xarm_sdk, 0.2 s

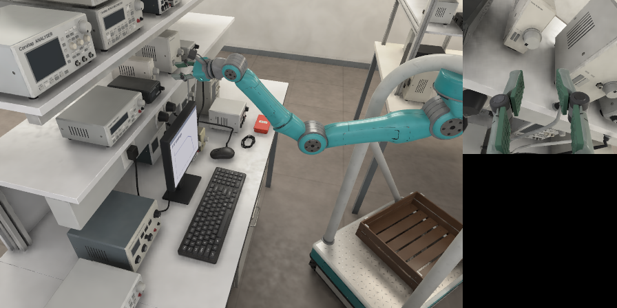R 1017 -619 1323, 56 -78 -26, -53 -58 61, 36. Camera 1410 430 1842, -40 -66 -64, -87 50 2
arm.set_servo_cartesian([1017.1, -618.8, 1322.7, 112.6, -48.3, 18.5])
arm.set_gripper_position(323)

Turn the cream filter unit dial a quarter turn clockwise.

arm.set_servo_cartesian([1025.6, -612.8, 1321.9, 109.4, -43.0, 20.8])
